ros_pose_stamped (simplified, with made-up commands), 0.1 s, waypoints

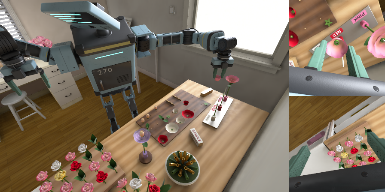R 320 -383 432, 0 0 -100, 0 100 0, 110. L 421 606 247, 0 -1 -100, 38 92 -1, 38. Base. Camera 1011 -84 780, -74 23 -63, 37 93 -9
right_pose: {position: {x: 0.3200, y: -0.3825, z: 0.4315}, orientation: {x: 0.000, y: -1.000, z: 0.000, w: 0.001}}
right_gripper: {position: 0.1100}
left_pose: {position: {x: 0.4206, y: 0.6058, z: 0.2468}, orientation: {x: -0.195, y: -0.981, z: 0.003, w: 0.001}}
left_gripper: {position: 0.0376}
base: {forward: 0.0000, left: 0.0000, turn_left: 0.000}

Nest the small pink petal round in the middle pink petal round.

right_pose: {position: {x: 0.3203, y: -0.3827, z: 0.4307}, orientation: {x: 0.000, y: -1.000, z: 0.000, w: 0.000}}
left_pose: {position: {x: 0.4324, y: 0.6538, z: 0.2671}, orientation: {x: -0.194, y: -0.981, z: -0.002, w: 0.001}}
left_gripper: {position: 0.0350}
base: {forward: 0.0000, left: -0.0004, turn_left: 0.000}
